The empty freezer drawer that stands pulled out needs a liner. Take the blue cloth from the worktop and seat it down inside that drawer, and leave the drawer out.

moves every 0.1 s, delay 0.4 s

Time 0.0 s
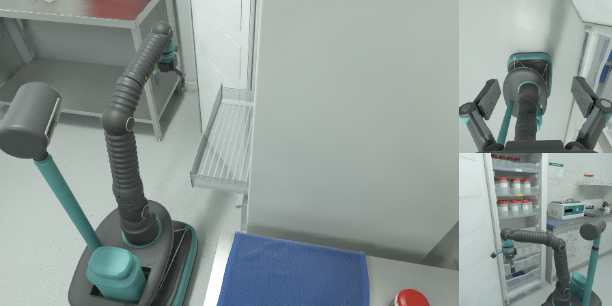C547 R436709543500600500598500482096e406685458

hold
R500497500
R500491500e500491500
R500483500e500482500
R500476500e500477500
R500473500e501478502
R500475500e501479502
R500479500e500479500
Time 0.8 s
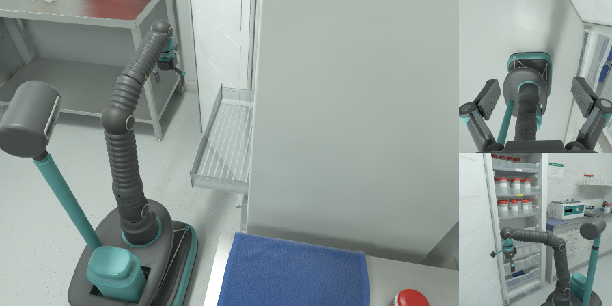C547 R436706543500600500598500482096e406684458

R500480500e500479500
R500481500e500479499
R500486500e499479497
hold
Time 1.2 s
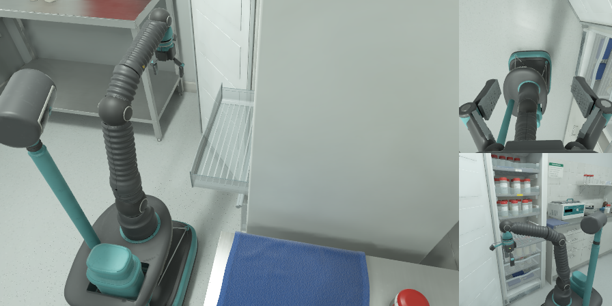C547 R436695543500600500598500482096e407674459

hold
hold
hold
hold
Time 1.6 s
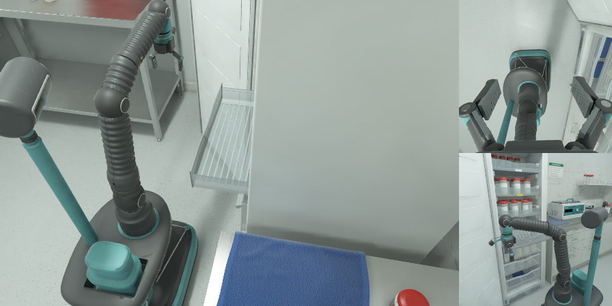C547 R436689543500600500598500482096e407666458

R506496493501501500500
R513492485502503500500
R521487476503504500500
R526485471503505499500
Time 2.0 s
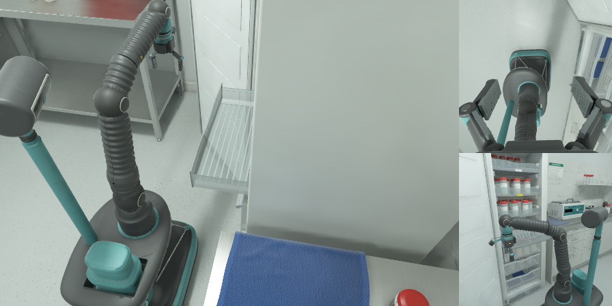C547 R436689543500600500598500482096e406665458

R531482466503506499500
R533480463503507499500
R534480461503507498500
R533480461504508498500
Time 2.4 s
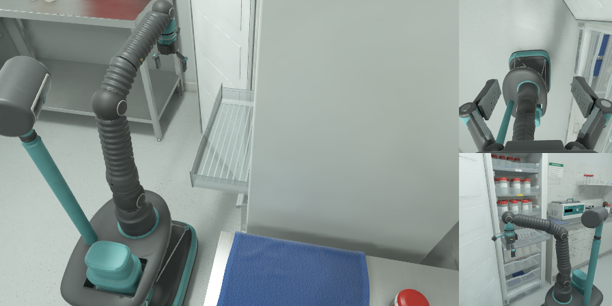C547 R442685536500600503598501478096e406664454

R532481460504508498500
R531482458503509498500
R528484455503510498500
R526485454504511497496
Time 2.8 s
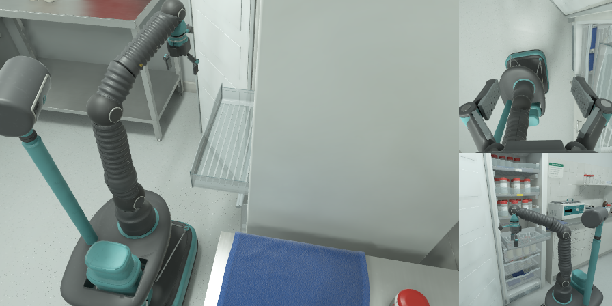C547 R454678522502600508595501470096e404664447

R523487452504512497500
R522489451503513497493
R519491449503514497500
R517492448503514497490
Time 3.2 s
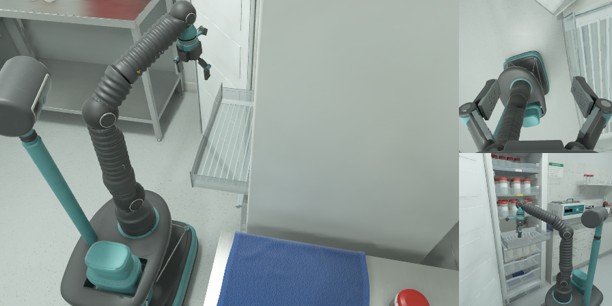C547 R468670502506599514590501456096e402663443

R514493447503515496500
R512495446502515496500
R510496445502515496500
R509497446502515496495
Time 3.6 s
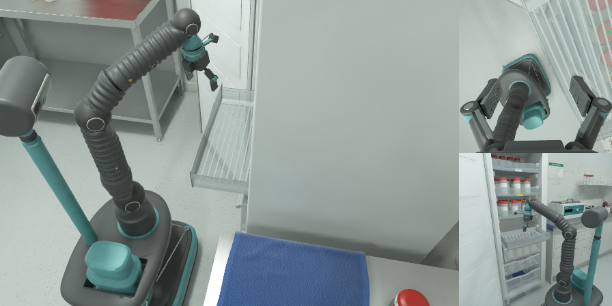C547 R477665481512598518580501440087e397663440

R507498445502515496500
R505498445502515496500
R504499444502515496500
R502500444501514496496
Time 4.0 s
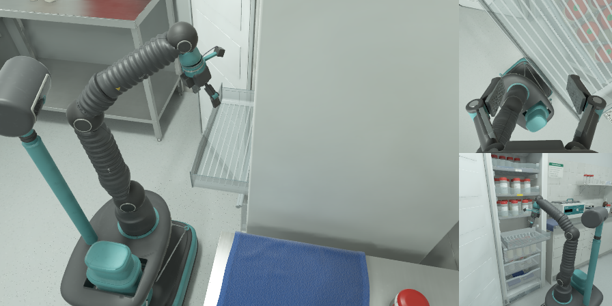C547 R482663459521596520566501425084e392664440

R501501444501514496500
R500501445501513496500
R499502444501513496500
R498502444501513496497
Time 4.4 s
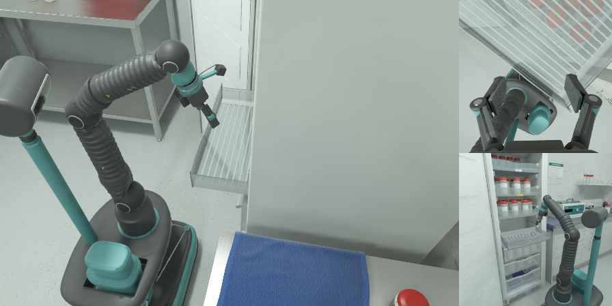C547 R483662436531593518548501412079e389664444

R497503444500513495500
R496502444500512495500
R495503444500512496500
R496503444500512496500
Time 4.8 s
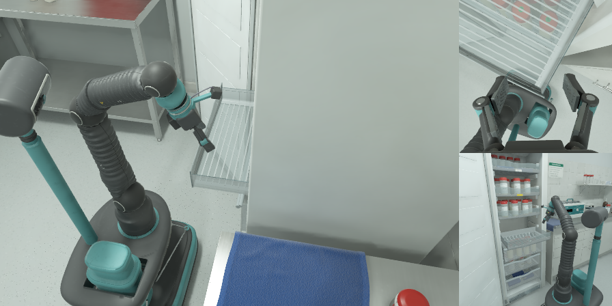C547 R483663412539591514531501405075e392664447

R496503445500512496500
R499505444500512496496
R504507445499512496500
R510510448499511496500
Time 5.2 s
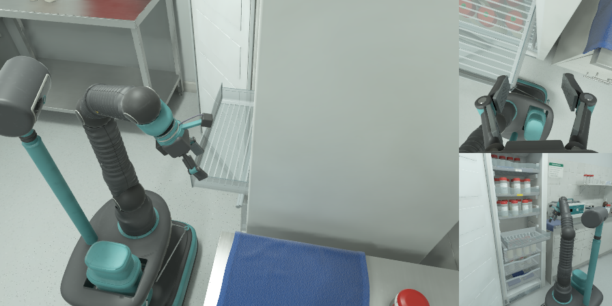C547 R481664389547588507515501401074e397663446

R517513453499509497500
R524516458500507498500
R528517465500506498500
R529518470499504498500
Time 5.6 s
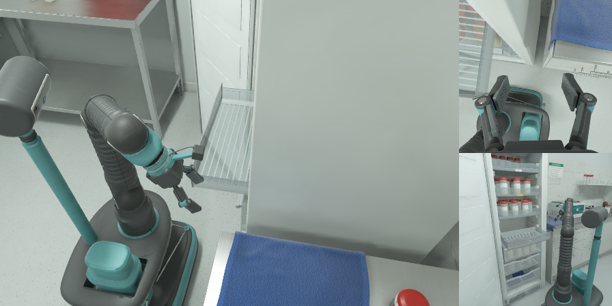C547 R480665369552585500500500400074e403663438

R528517475499503499500
R527516476499503499500
R525514478500503499500
R523513480500503499500
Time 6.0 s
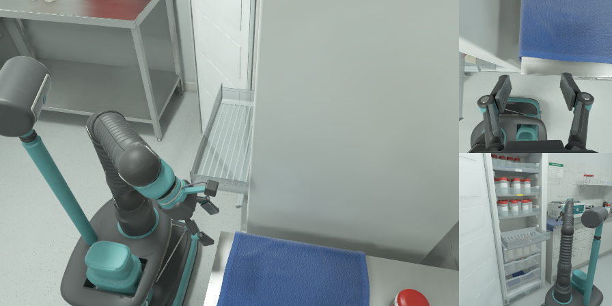C547 R491672350555583494488501401070e410665427

R519511483500503499500
R514508487499502499500
R508505493
hold
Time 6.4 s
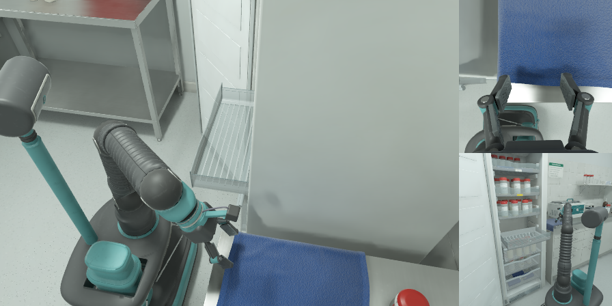C547 R502679340556583492485500401070e417667419

hold
hold
R500501500
R500503500
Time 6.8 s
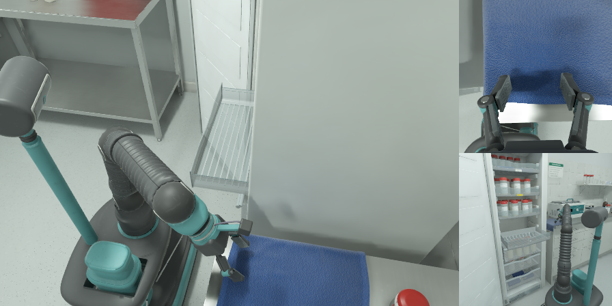C547 R507682335556582490482500402070e421669414

R500505500
R500506500
R500506500
R500505500
R500505500
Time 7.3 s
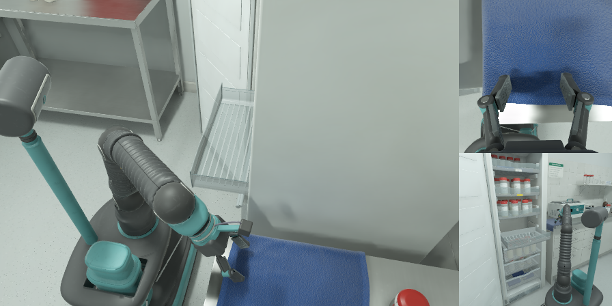C547 R507683335556582490482500402070e421669414

R500506500
R499505500
R499505500
R500500500
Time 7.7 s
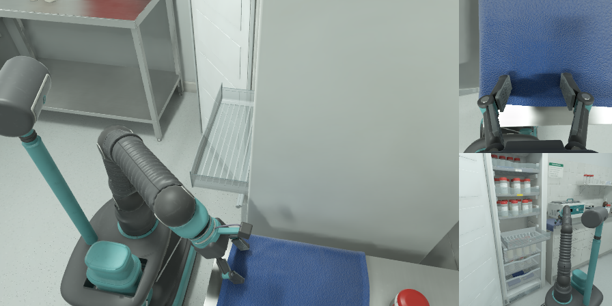C547 R507685335556582490482500402070e420669415

hold
hold
hold
hold
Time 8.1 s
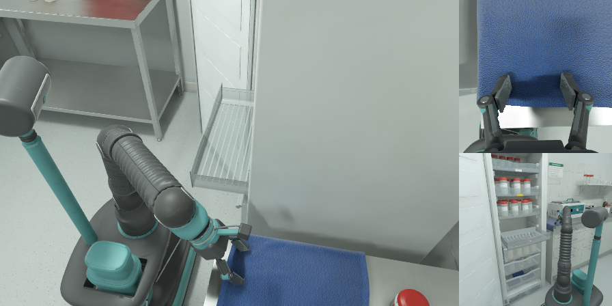C547 R507686335557582489482500402070e420668416

hold
R500501500
R500502500500500500490
R500502500500500500490
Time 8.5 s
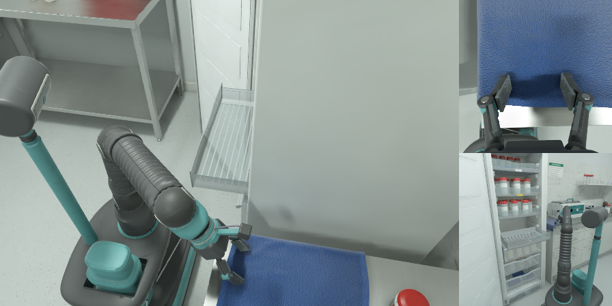C547 R507686335556582490482500402070e420669415

R499501500500500500490
hold
R498500500
R498501500501500500490
R499502500501500500490
R499501500500500500490
R498501500500500500490
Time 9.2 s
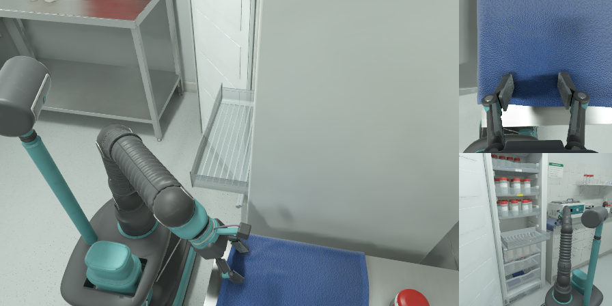C547 R506686335556582489482499402061e420668416

R498502500500500500490
R500503500500500501490
R500502499500500501490
R500503499501500501490
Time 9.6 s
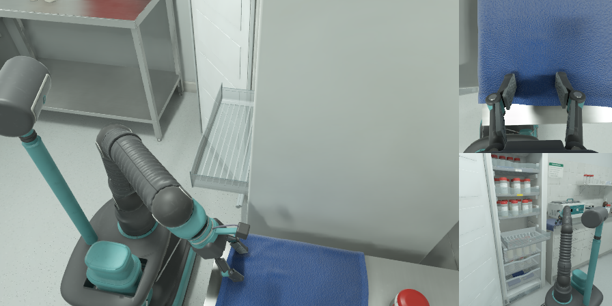C547 R506685335557582490482500402052e419668416

R500503499501500500490
R500503499500500500490
R500503500500500500490
R501504500501500501490
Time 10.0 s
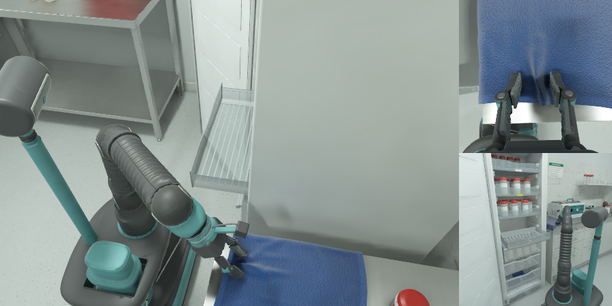C547 R506685336557582489482499402041e419668416

R501504499501500501490
R501504499500500501490
R501504500500500500490
R501504500501500500492
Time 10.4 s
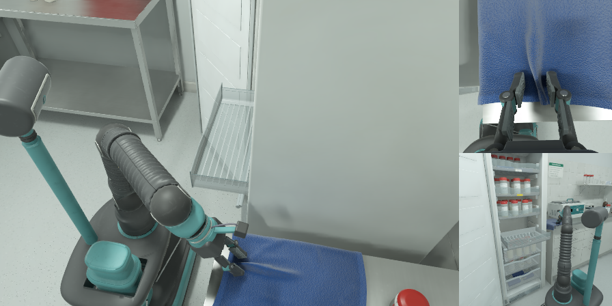C547 R505685336557582489482500402029e419668416

R500504499501500500494
hold
R500504499500500501500
hold
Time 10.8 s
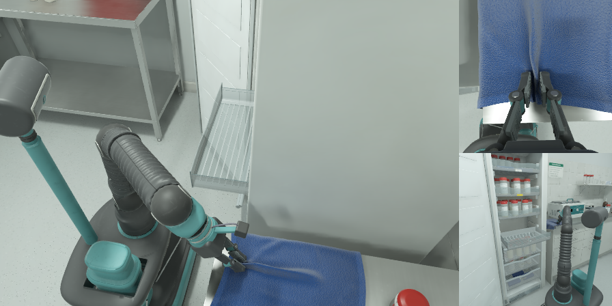C547 R505685336557582489482500402010e419668416

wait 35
R498494501500501499500
R495483502500501498500
R491469505500500496500
R489460506499500494500
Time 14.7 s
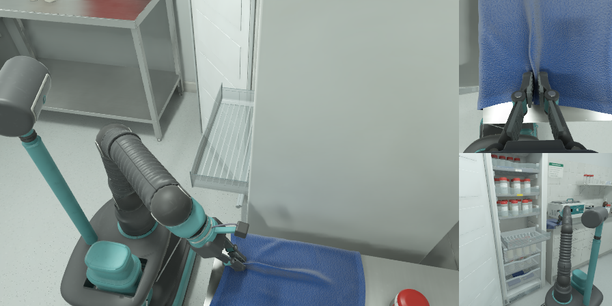C547 R506685336557582490482500402007e419668416

R487456510499501492500
R486456513498501491500
R485457518498502490500
R484458521498502490500
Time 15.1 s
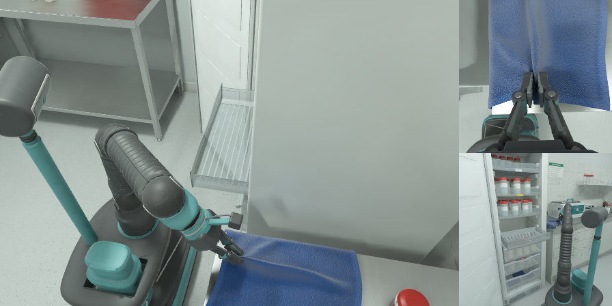C547 R503676337560579489482500402007e418668416

R483459524498503489500
R482460526498503489500
R482461530497503488500
R482462530497504488500
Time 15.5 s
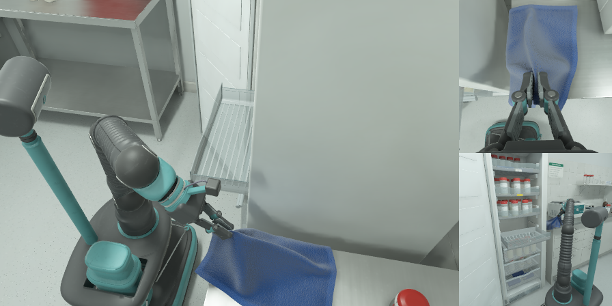C547 R497658343570570486479500402007e414666421

R482461532497504488500
R483462533497504489500
R486462536497505490500
R489463539497506491500
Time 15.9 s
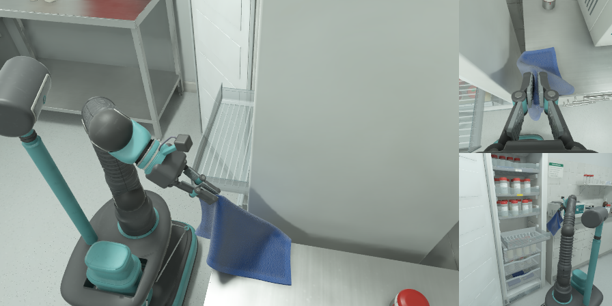C547 R490641354579557480475500403007e406664433

R493464542498506493500
R497467543498506495500
R503474543498506496500
R506480542499506497500
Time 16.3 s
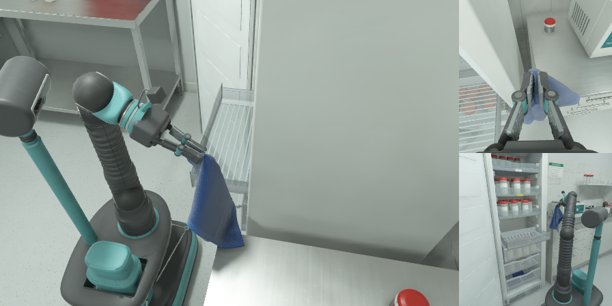C547 R483625369585544472469500405007e398664447

R509487539500505498500
R511493536500503499500
R513497534500503500500
R515501533500503500500
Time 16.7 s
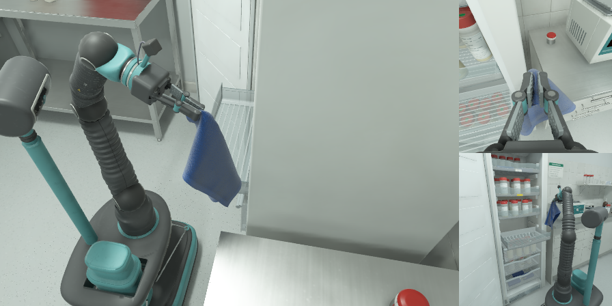C547 R483613387585537463460500408007e390665453

R517504532500503500500
R515504529500502500500
R512504523
R508502514500501500500
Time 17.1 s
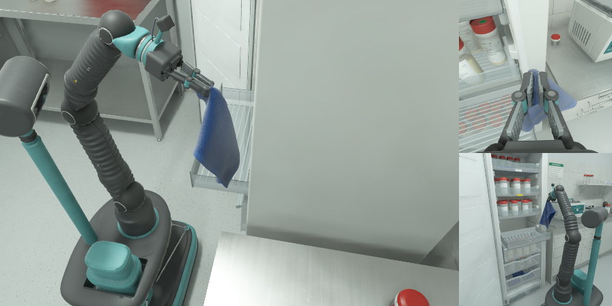C547 R487610400584536459456500410007e384665449

R504501506
hold
hold
hold
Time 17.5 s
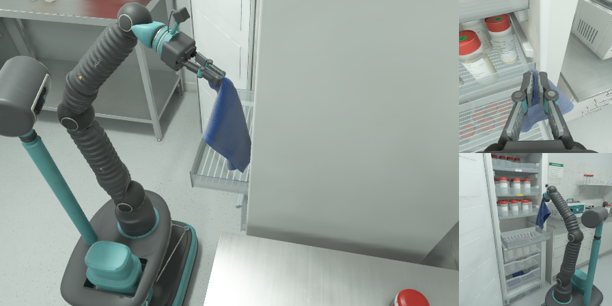C547 R493612413582536456453500412007e383665443

hold
hold
hold
hold
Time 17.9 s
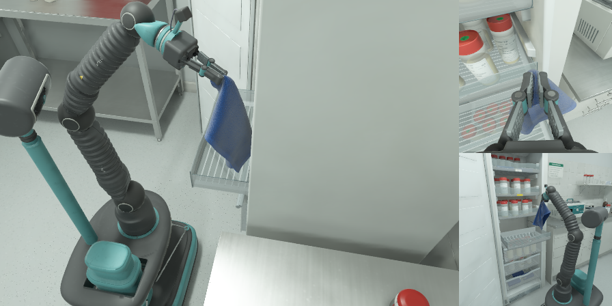C547 R494612414582536455452500412007e384665442

hold
hold
hold
hold
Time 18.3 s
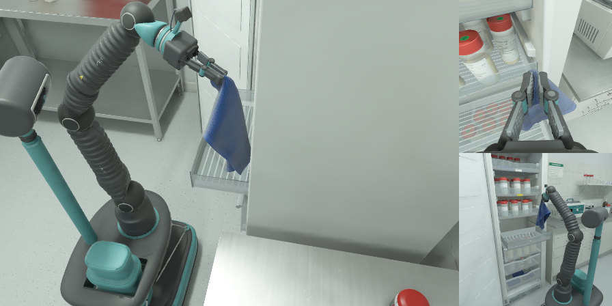C547 R494612414582536455452500412007e384665442

hold
hold
hold
hold
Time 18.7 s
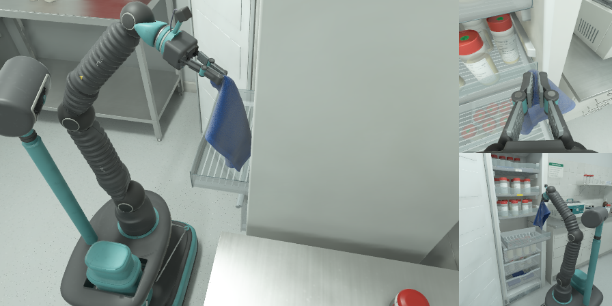C547 R494612414582536455452500412007e384665442

hold
hold
R502509502501501503500
R505520505503501505500
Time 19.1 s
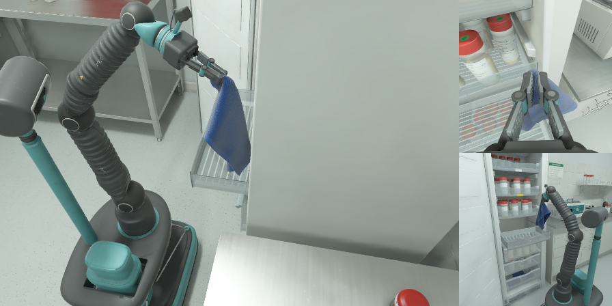C547 R494612414582536455452500412007e384665442

R509530508504501507500
R510536510505501509500
R512539514505501510500
R512539517505501509500
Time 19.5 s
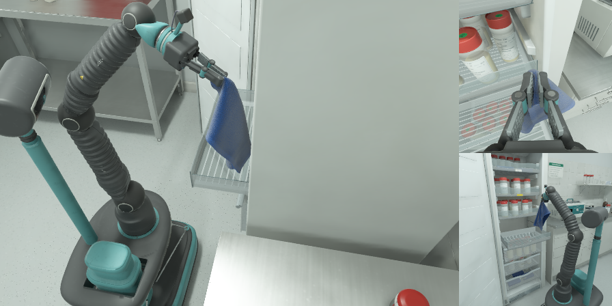C547 R494614414581538455452500412007e384665442

R512538521505501508500
R513536523504501507500
R514534525504501506500
R514532527504501506500
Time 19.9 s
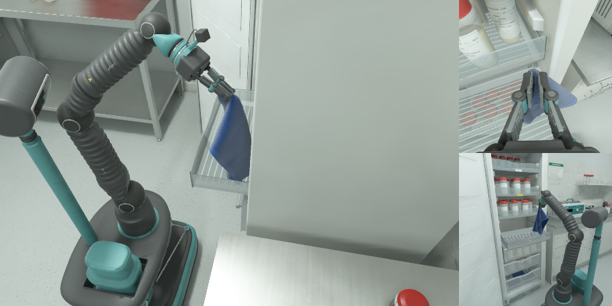C547 R499629419575551457451500413007e384665441

R514531528504501506500
R515531529503501506500
R514531528503501506500
R514531529504501506500
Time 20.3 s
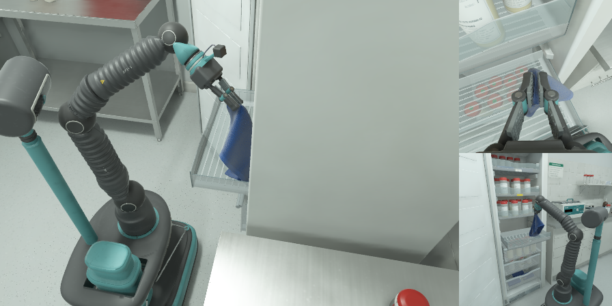C547 R504644429569560459449500414007e386664439

R513531529505501507500
R513530529505501507500
R513530529505501507500
R513530529505502508500
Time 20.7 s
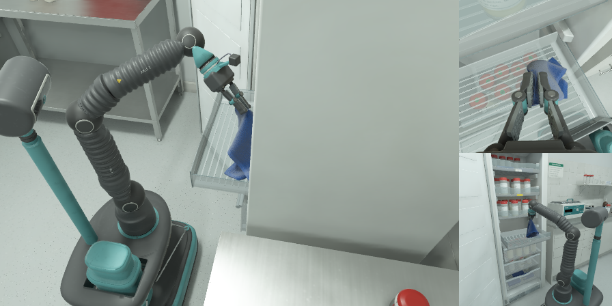C547 R510656440564566461448500415007e392664439

R513529529506502509500
R512528529506501509500
R511528528506501509500
R511528528506501509500
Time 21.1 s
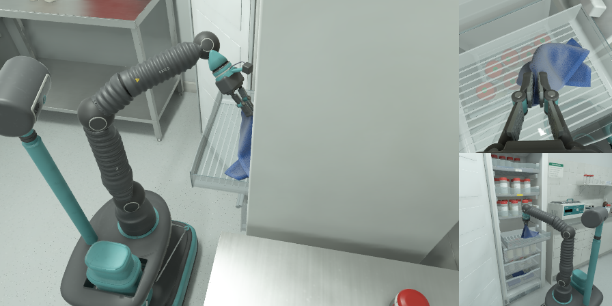C547 R516670454555576465446500416007e400663441

R511527528506501509500
R511525529506501508500
R510524528506501508500
R509523528506500508500
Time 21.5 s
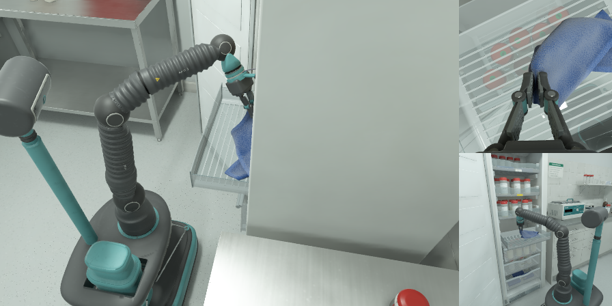C547 R521682466543585470444500417007e410664446

R508520527505500507500
R507518526504500506500
R506514523504500505500
R505511518503500504500
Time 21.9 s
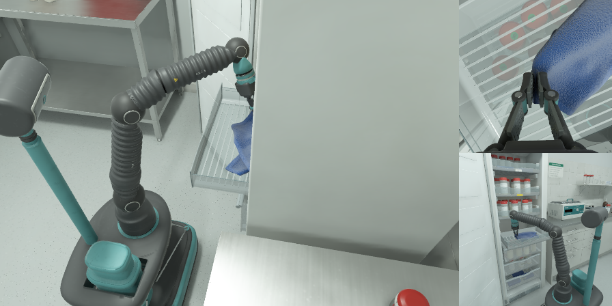C547 R525693478532592477443500418007e421666451

R502506509
R501502503
hold
hold
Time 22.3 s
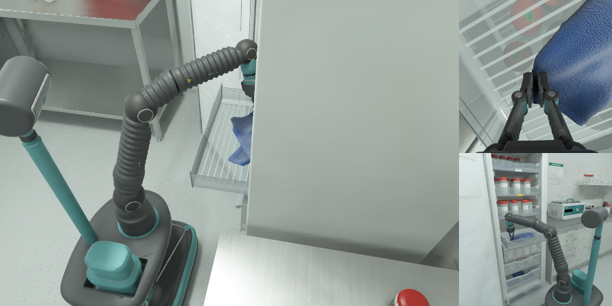C547 R528700488525595483443500418007e429668456

hold
hold
hold
hold
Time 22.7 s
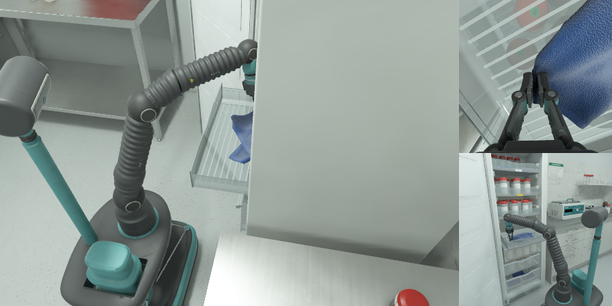C547 R528701490524596483443500418007e431669457

R500500500500500500535
hold
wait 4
R499495500
R497487499500500499500
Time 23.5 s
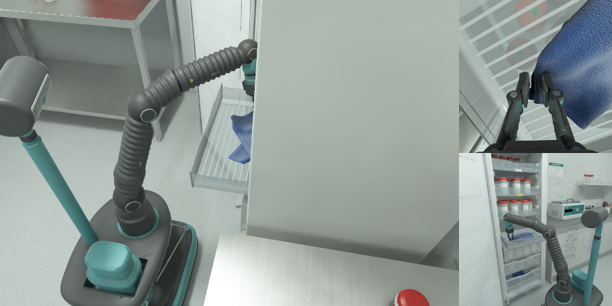C547 R528701490524596483443500418025e431669457

R495478499
R494472499499500499500
R492470499499499498504
R488470499499498498500
